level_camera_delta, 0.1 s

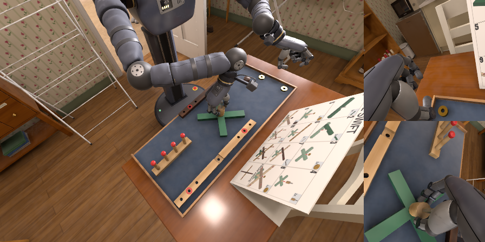R 84 584 405, 22 97 13, -83 25 -49, 27, tips 15 25 125, 24 67 125, 6 68 125, -10 42 56, -22 42 51. L 387 518 531, 22 93 -28, -93 29 23, 22, tips 16 -21 107, 17 -72 108, 6 -43 74, -10 -40 66, -21 -39 59. Base. Camera 659, -12 85 52, 99 14 0

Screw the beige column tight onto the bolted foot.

R500500500501483500504t500498500i500503500m500503500r500500500l501499500 L500500500i500500500m500500499l501500499
